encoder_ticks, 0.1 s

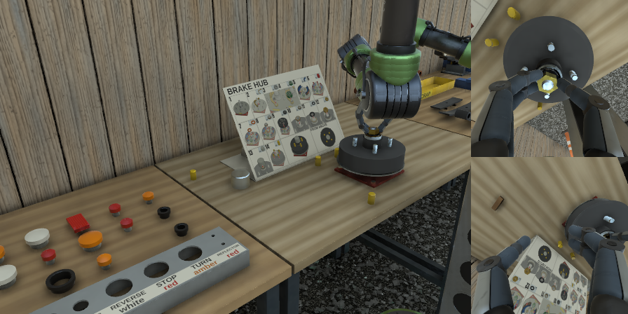R joints -19 -19 126 -32 -83 -127, 378 -180 203, 0 0 -100, -80 60 0, 59, tips 0 -39 145, 12 38 146, -12 37 146. L joints -39 -6 106 41 -101 92, 297 -43 147, 0 0 -100, -70 -71 0, 23, tips 0 19 144, 12 -18 146, -12 -23 146. Torso joints 837. Base. Camera -415 961 618, 74 -52 -43, -59 -81 -5
1831,1837,3478,1680,1098,605,59,0,-39,145,12,38,146,-12,37,146,1607,1976,3251,2511,900,3091,23,0,19,144,12,-18,146,-12,-23,146,837,0,0,2048

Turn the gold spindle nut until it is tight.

1831,1837,3478,1680,1098,605,60,0,-39,145,12,38,147,-12,38,146,1609,1976,3252,2511,897,3091,28,0,22,144,12,-22,146,-12,-27,146,837,0,0,2048
